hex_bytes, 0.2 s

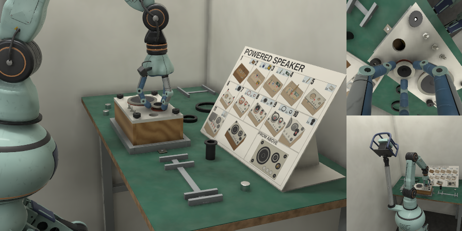R -42 368 1205, 2 100 0, -57 1 82, 43, tips 0 -29 146, 25 15 146, -26 15 146. Base. Camera 481, 0 32 95, 100 0 0

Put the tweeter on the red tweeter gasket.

7FC7F7819800800800CD6800800800800800800800800800800800800
